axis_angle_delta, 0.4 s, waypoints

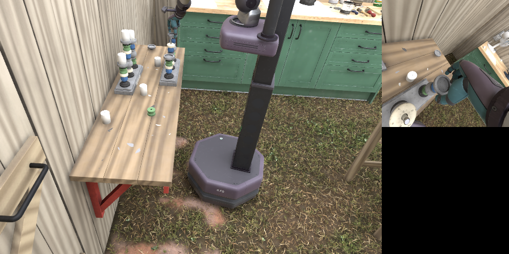R 474 -167 1011, 0 0 -100, 65 -76 0, 43, tips 16 7 125, 15 87 125, 6 43 74, -10 40 66, -21 39 60. Base. Camera -3 1367 1625, 16 -75 -64, -97 -25 6

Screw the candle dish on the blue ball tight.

position: -0.1 0.2 0.0; rotation: 0.00 0.00 1.00 59.5; gripper: 4.3; thumb: 0.0 0.0 0.0; index: 0.0 0.0 0.0; middle: 0.0 0.0 -0.1; ring: 0.0 0.0 0.0; little: 0.0 0.0 0.0
base: 0.0 0.0 0.0
